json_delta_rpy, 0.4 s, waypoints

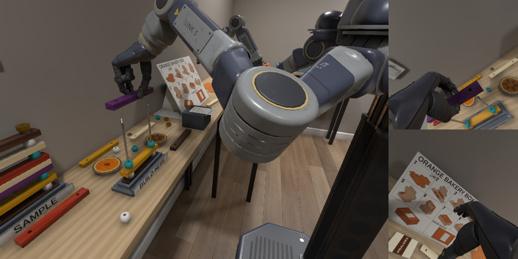R 569 -386 254, 9 -4 -99, 99 -7 10, 96, tips 15 -12 123, 21 106 124, 4 106 125, -13 107 122, -28 104 102. L 587 253 259, 10 -1 -99, -99 1 -10, 18, tips 13 -31 124, 24 -63 125, 5 -64 125, -11 -43 56, -21 -40 52. Base. Camera 258 695 412, 30 -84 -44, -94 -34 2

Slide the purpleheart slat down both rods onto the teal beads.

{"right": {"position": {"x": -0.1, "y": 0.1, "z": 0.1}, "rotation": {"roll": 0.1, "pitch": -0.3, "yaw": -0.1}, "thumb": {"thumb_x": -0.1, "thumb_y": 0.1, "thumb_z": 0.0}, "index": {"index_x": 0.0, "index_y": -0.1, "index_z": 0.0}, "middle": {"middle_x": 0.0, "middle_y": -0.1, "middle_z": 0.0}, "ring": {"ring_x": 0.0, "ring_y": -0.1, "ring_z": 0.0}}, "left": {"position": {"x": -0.3, "y": 0.4, "z": 0.0}, "grip": 0.04, "thumb": {"thumb_x": 3.8, "thumb_y": -32.9, "thumb_z": -14.9}, "index": {"index_x": -2.2, "index_y": 16.6, "index_z": -6.0}, "middle": {"middle_x": 0.7, "middle_y": 17.2, "middle_z": -8.5}, "ring": {"ring_x": 0.7, "ring_y": 0.6, "ring_z": 0.1}, "little": {"little_x": 1.0, "little_y": 2.0, "little_z": 2.0}}, "base": {"forward": -0.7, "left": 0.4, "turn_left": 0.0}}
